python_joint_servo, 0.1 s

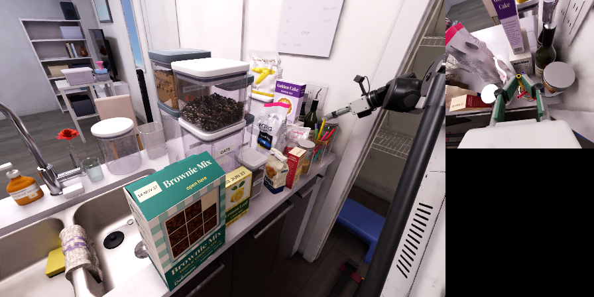R joints 44 34 106 50 79 104, 727 -419 234, 66 41 -63, 48 -88 -7, 8. Torso joints 268. Base. Head -12 32. Camera 68 181 557, 83 -18 -53, -21 -98 0
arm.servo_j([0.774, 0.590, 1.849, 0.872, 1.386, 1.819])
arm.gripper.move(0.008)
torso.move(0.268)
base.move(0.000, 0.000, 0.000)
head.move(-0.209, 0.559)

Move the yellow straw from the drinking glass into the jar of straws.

arm.servo_j([0.773, 0.600, 1.890, 0.870, 1.386, 1.820])
arm.gripper.move(0.006)
